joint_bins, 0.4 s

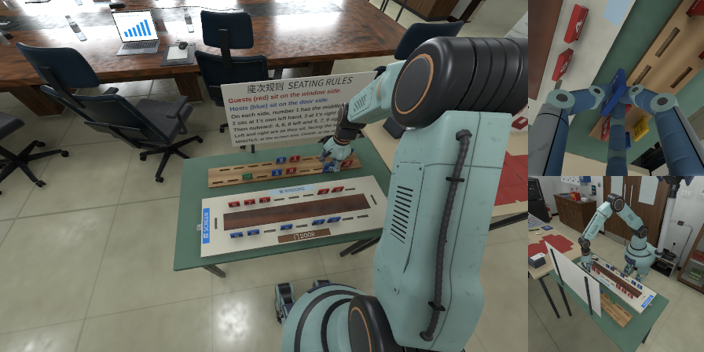R joints 11 34 99 2 40 -17, 489 -96 87, -1 0 -100, 100 8 -1, 3, tips 0 -13 146, 5 5 144, -6 5 144. Torso joints 278. Base. Camera 43 205 719, 55 -4 -83, -7 -100 0

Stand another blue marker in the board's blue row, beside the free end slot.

146 100 189 134 96 104 32 128 128 128 126 129 127 128 128 128 128 128 128 128
